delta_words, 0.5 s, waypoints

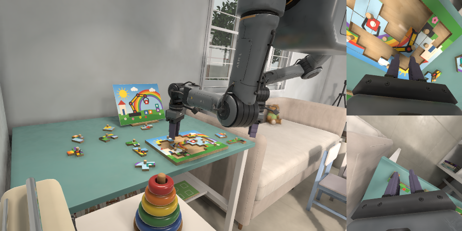R 434 336 949, 0 100 0, -16 0 -99, 28. L 30 341 872, 0 100 0, -47 0 -89, 28. Base. Camera 408, 2 27 96, 100 -8 0

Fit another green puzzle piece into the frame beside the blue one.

R right 0 L left 136 down 10 near 78 ccw 21
